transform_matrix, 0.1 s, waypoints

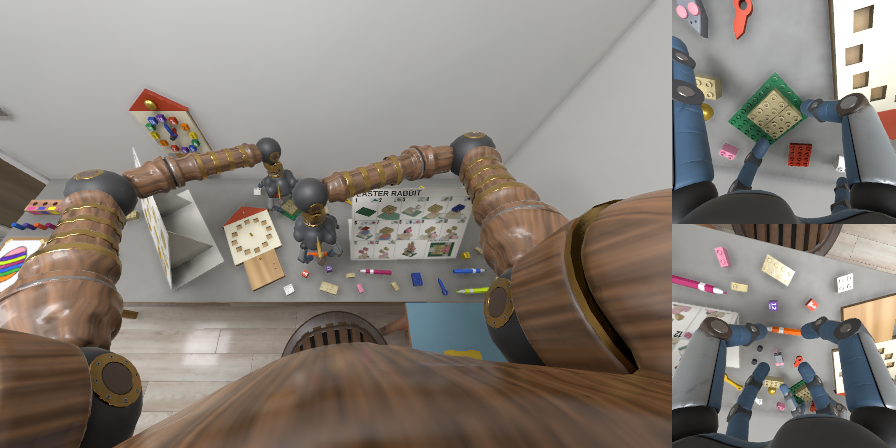R 416 -8 157, 0 0 -100, 69 72 0, 72, tips 0 -46 179, 46 0 179, 0 46 178, -46 0 179. L 696 100 52, -2 -2 -100, -73 68 0, 74, tips 0 46 179, 144 0 160, 0 -48 179, -145 0 158. Base. Camera 103 -11 855, 48 -9 -87, -18 -98 0
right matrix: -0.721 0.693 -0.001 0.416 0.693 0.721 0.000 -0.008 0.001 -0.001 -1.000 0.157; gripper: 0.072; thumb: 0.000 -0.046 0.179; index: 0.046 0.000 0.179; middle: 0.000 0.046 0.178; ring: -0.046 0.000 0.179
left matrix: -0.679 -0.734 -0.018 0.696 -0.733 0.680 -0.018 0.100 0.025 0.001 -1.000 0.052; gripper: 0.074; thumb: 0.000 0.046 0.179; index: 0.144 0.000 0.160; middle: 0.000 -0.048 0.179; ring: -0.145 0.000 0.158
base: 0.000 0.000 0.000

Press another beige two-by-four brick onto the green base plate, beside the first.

right matrix: -0.721 0.693 -0.001 0.417 0.693 0.721 0.003 -0.009 0.003 0.002 -1.000 0.156; ring: -0.046 0.000 0.178
left matrix: -0.680 -0.733 -0.011 0.695 -0.733 0.680 -0.009 0.099 0.014 0.002 -1.000 0.052; gripper: 0.059; thumb: 0.000 0.038 0.179; index: 0.146 0.000 0.158; middle: 0.000 -0.039 0.178
